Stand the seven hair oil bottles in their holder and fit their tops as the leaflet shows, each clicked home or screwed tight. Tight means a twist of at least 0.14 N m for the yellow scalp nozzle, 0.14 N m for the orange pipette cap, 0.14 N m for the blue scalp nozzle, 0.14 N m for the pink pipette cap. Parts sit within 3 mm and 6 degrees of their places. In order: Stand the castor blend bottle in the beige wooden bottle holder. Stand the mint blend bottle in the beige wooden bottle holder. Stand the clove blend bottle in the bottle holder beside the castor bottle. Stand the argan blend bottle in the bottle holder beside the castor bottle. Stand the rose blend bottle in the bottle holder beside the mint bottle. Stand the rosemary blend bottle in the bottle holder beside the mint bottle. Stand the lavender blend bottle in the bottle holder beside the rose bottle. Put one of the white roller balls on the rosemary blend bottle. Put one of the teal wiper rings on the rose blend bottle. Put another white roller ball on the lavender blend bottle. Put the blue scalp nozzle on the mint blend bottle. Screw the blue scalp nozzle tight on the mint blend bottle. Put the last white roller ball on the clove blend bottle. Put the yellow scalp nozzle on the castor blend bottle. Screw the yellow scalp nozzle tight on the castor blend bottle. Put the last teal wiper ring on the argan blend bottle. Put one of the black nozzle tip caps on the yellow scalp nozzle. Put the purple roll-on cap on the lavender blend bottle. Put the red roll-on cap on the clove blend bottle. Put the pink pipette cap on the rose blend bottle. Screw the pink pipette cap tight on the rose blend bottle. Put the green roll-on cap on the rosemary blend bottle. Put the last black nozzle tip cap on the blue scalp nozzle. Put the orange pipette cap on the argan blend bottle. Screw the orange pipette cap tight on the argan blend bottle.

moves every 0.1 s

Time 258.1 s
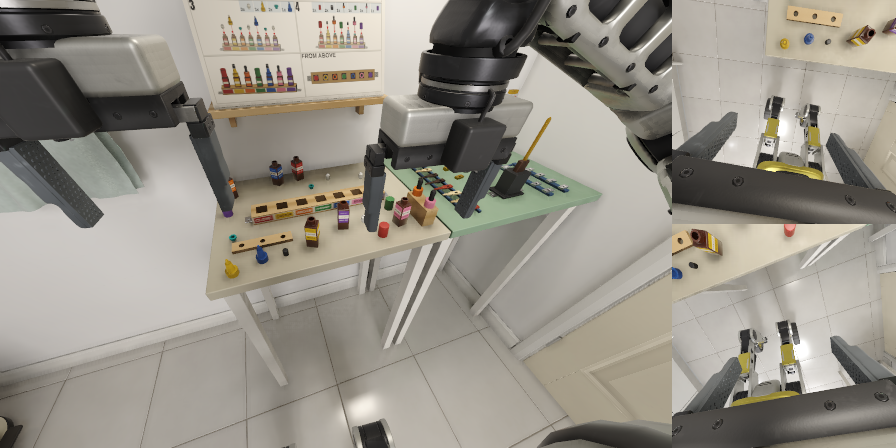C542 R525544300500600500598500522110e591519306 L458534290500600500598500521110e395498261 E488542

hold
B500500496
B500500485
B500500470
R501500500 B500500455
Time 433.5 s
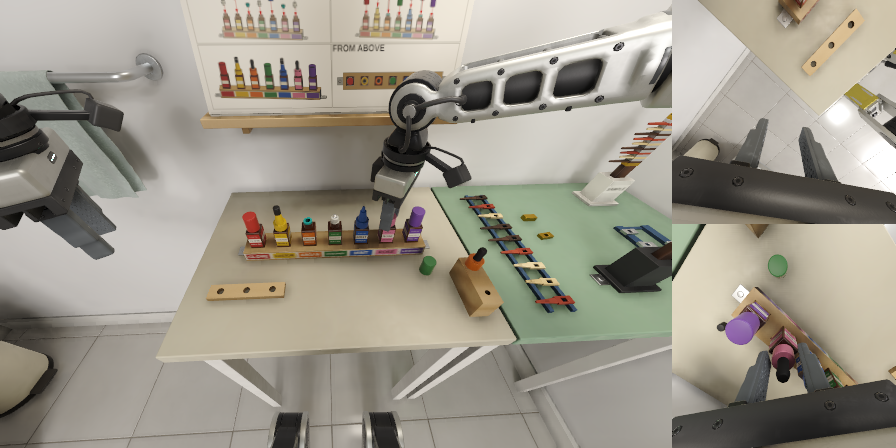C545 R526578329500600500455500411035e587503294 L423558297500600500555500417039e374523248 E500545

R500500500500452500500
R501500500500444500500
R501500500500444500500
R500501500500443500500e502507502
R500500500500443500500
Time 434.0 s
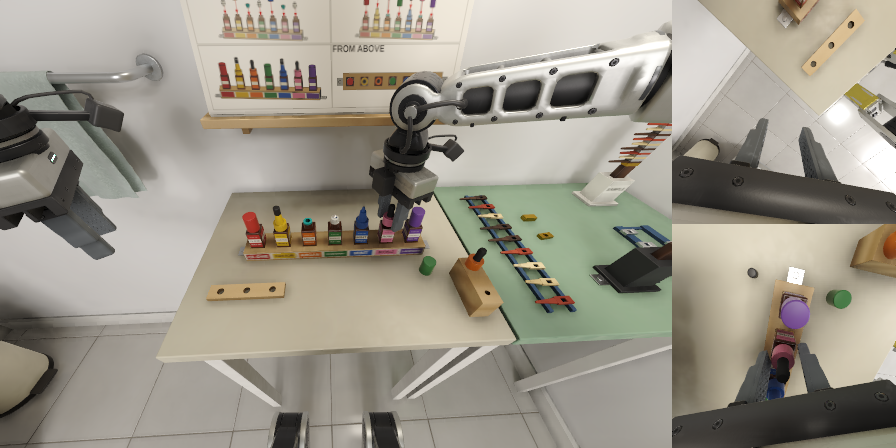C545 R527578329500600500557500418035e589507295 L423558297500600500555500417039e374523248 E500545

R500500500500443500500
R500500500500443500500
R500500500500443500500e501505501
R500500500501444500500
R500500500501444500500
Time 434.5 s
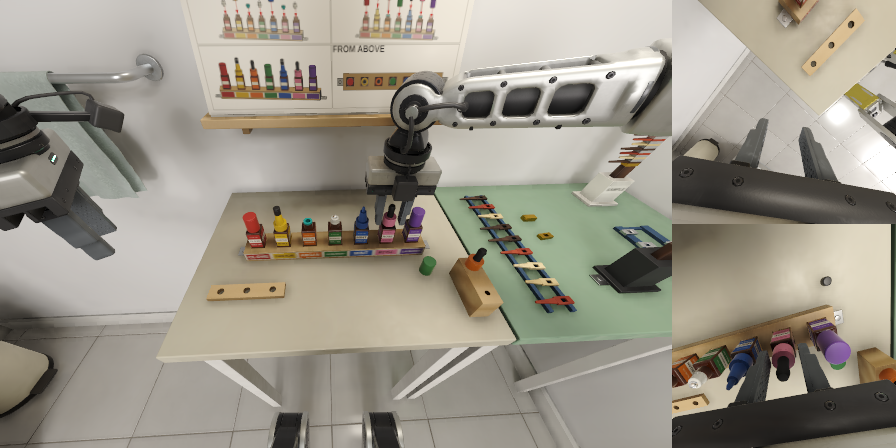C545 R527578329500600500599500511035e590511295 L423558297500600500555500417039e374523248 E500545

R500500500500443500500
R500500501500443500500e500504501
R500500500500447499500
R500500500500464499500
R500500500500484500478
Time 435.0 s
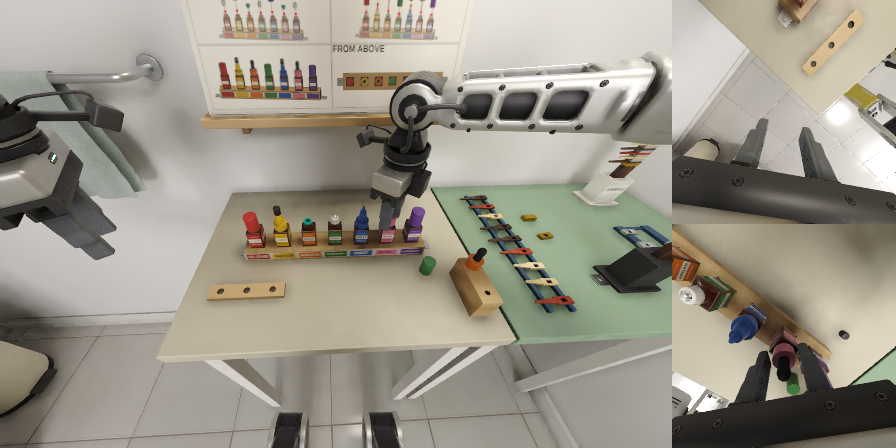C545 R527578329500600500558500582035e590514296 L423558297500600500555500417039e374523248 E500545

R500500500500495500500
hold
hold
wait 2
R500501500500524500500
R500501500500548500500e499494499
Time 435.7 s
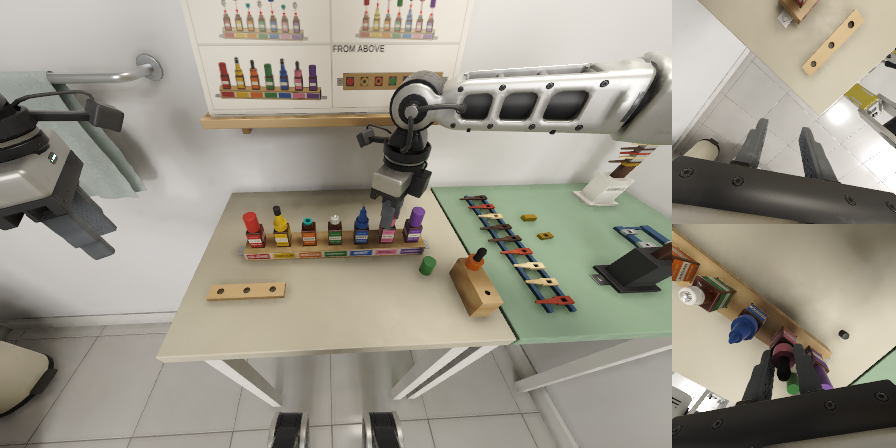C545 R527578329500600500566500575024e590514296 L423558297500600500555500417039e374523248 E500545

R500501500500556500500
R500501500500557500500
R500501500500557501500e499494499
R500501500500557501500
R500501500500557500500
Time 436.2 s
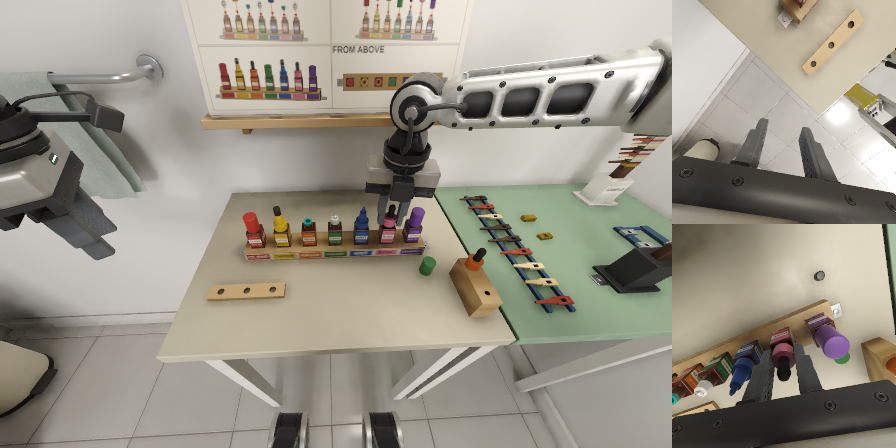C545 R527579329500600500599500488024e590511295 L423558297500600500555500417039e374523248 E500545

R500501500500556500500e497492499
R500501500500556500500
R500501500500557500500
R500501500500557500500e497492498
R500501500500557500500
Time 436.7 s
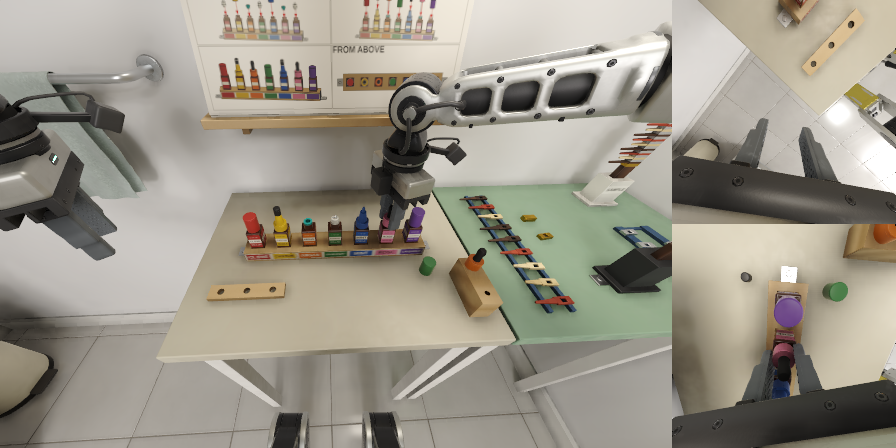C545 R526578329500600500526500403024e588506295 L423558297500600500555500417039e374523248 E500545

R500501500500557500500
R501501500500553501500e497491498
R501501500500536500500
R500501499500517500514
R500500499500505500510
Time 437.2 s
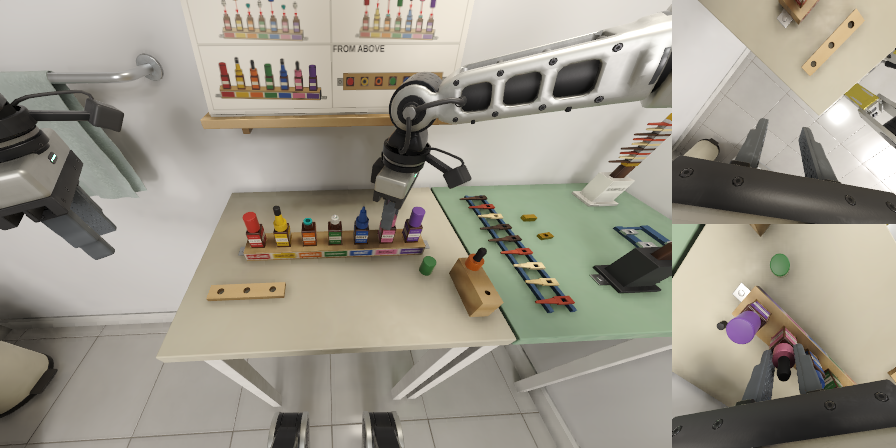C545 R527578329500600500451500413024e587503294 L423558297500600500555500417039e374523248 E500545

hold
R500500501500500500500
R500500501
hold
hold
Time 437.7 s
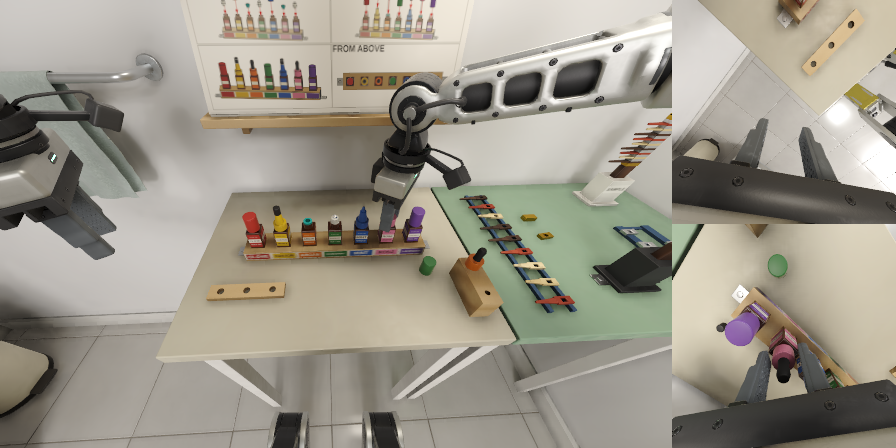C545 R527579329500600500450500413034e587503294 L423558297500600500555500417039e374523248 E500545

R500500500500476500500
R500500500500452500500
R500500500500444500500
R500500500500443500500e503506501
R500500500500443500500
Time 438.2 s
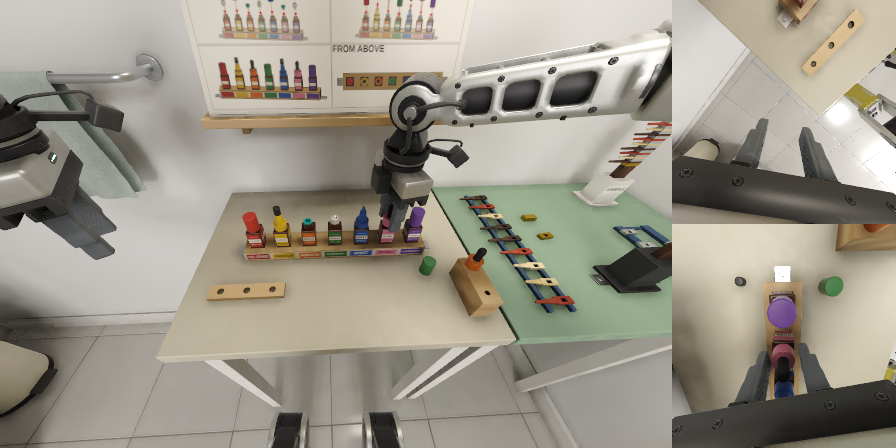C545 R526579329500600500527500404034e588507295 L423558297500600500555500417039e374523248 E500545

R500500500501443500500
R500500500501443500500
R500500500500443500500e501505501
R500500500500443499500
R500500500500444500500
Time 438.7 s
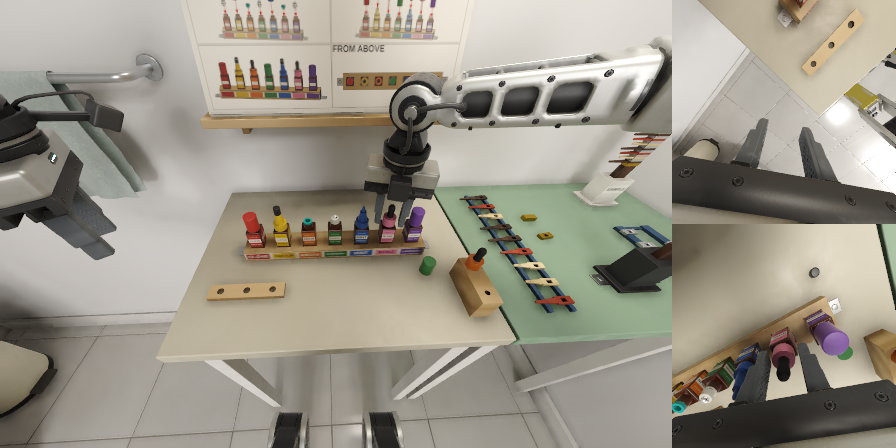C545 R526578329500600500600500490034e590511295 L423558297500600500555500417039e374523248 E500545

R500500500500444500500
R501500500500443500500e501505501
R500500500500443500500
R500500500501447500500
R500500500501464500500
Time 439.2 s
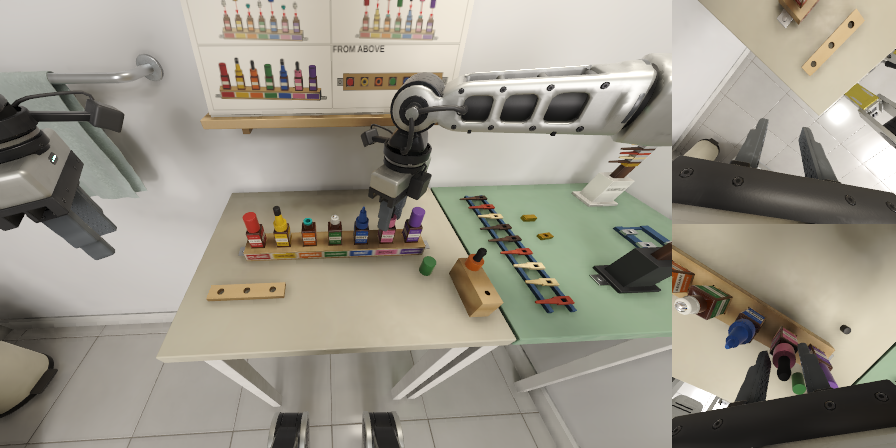C545 R527579329500600500561500579034e591514296 L423558297500600500555500417039e374523248 E500545

R500500500500484500478
R500500500500495500500
hold
hold
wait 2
R500501500500524500500e497494500
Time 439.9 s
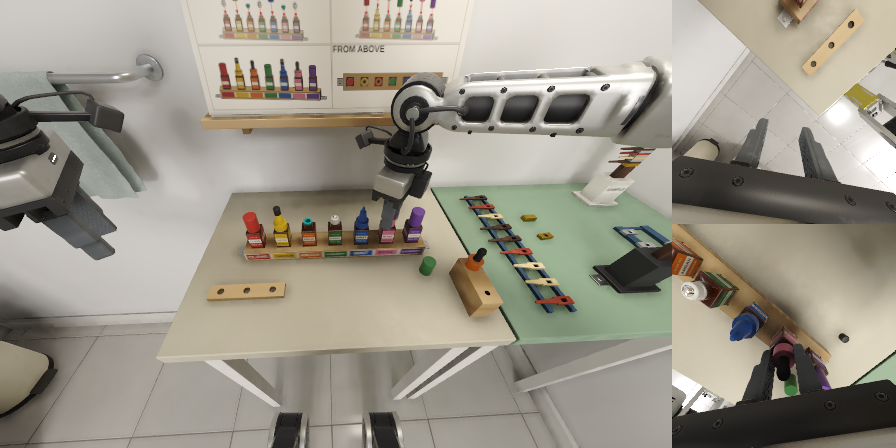C545 R527579329500600500554500584024e591515296 L423558297500600500555500417039e374523248 E500545

R500501500499548500500
R500501500499556500500
R500501500500557500500
R500501500500557500500e498493499
R500501500499557500500
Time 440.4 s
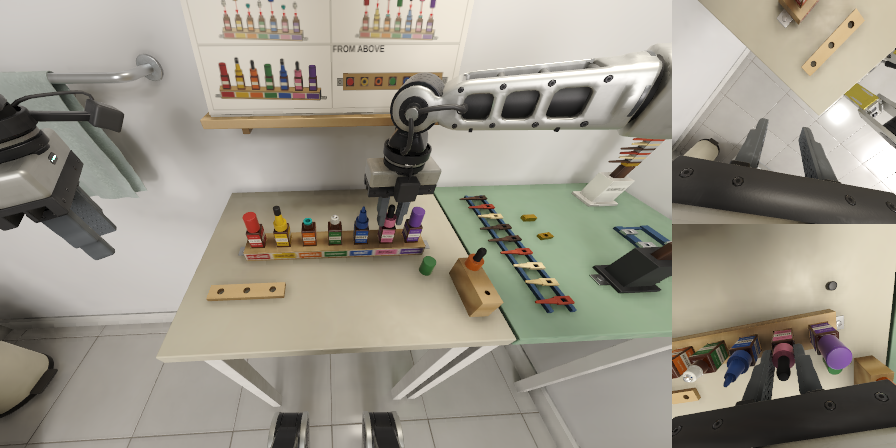C545 R527579329500600500600500499024e590511296 L423558297500600500555500417039e374523248 E500545

R500501500499557500500
R500501500499556500500e497492499
R500501500500556500500
R500501500500557500500
R500501500499557500500
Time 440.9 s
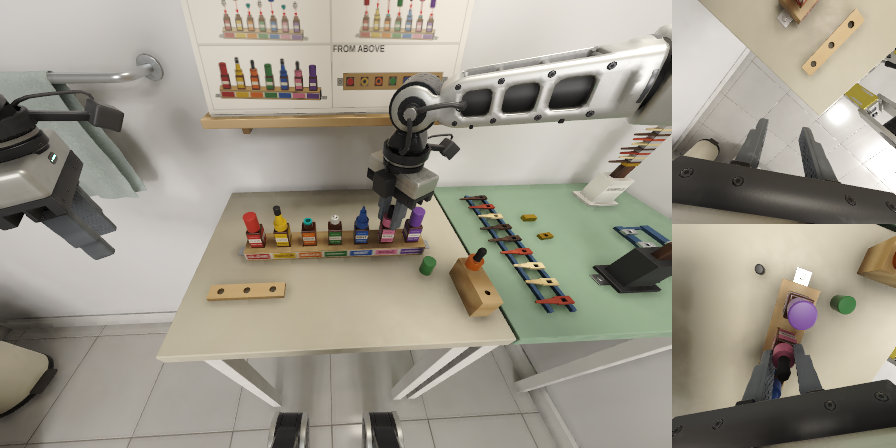C545 R526579329500600500546500411024e589508295 L423558297500600500555500417039e374523248 E500545

R501501500499557500500e497490498
R501501499500557500500
R500501499500553500500
R500501499499536500500
R500501499499517500515
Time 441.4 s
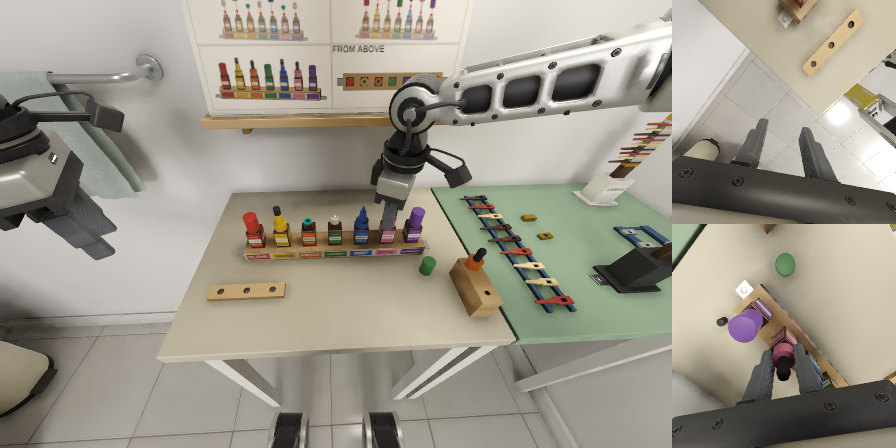C545 R527579329500600500455500411024e587504294 L423558297500600500555500417039e374523248 E500545

R500501499499505500511
R500500500
hold
hold
hold
R500500500501478500500
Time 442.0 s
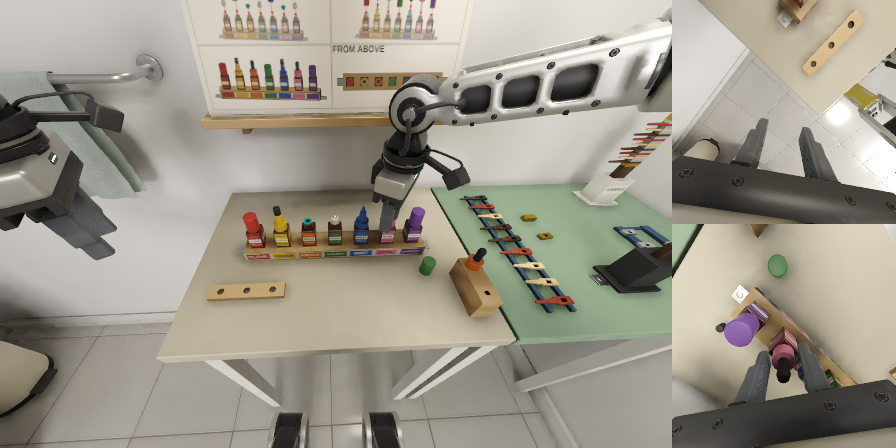C545 R527579329500600499451500413035e587504294 L423558297500600500555500417039e374523248 E500545

R500500500501455500500
R500500500500447500500e502506501
R500500500500447500500
R500499500500447500500
R500500500500446500500
